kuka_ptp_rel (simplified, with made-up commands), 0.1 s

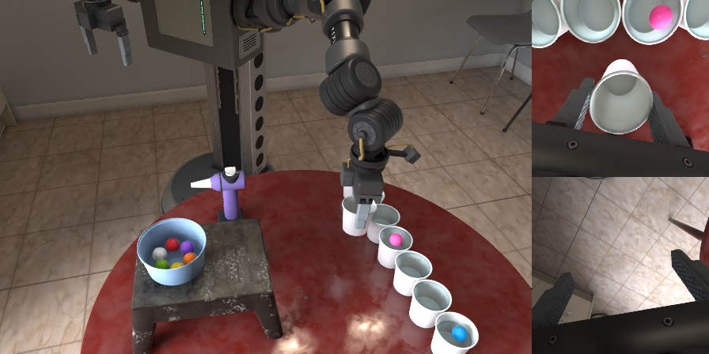R joints 150 -12 -131 93 -28 55 -156, 455 41 298, 0 0 -100, 0 100 0, 110. L joints -50 130 -2 60 -46 49 38, 473 719 127, -1 0 -100, 88 48 -1, 58. Torso joints 570. Camera 1097 883 734, -65 -40 -64, -52 85 0

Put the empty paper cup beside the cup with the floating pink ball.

L: PTP_REL {A1 -1.46, A2 0.63, A3 -0.53, A4 -2.43, A5 0.85, A6 1.97, A7 -0.58}
L: GRIP(57.0)
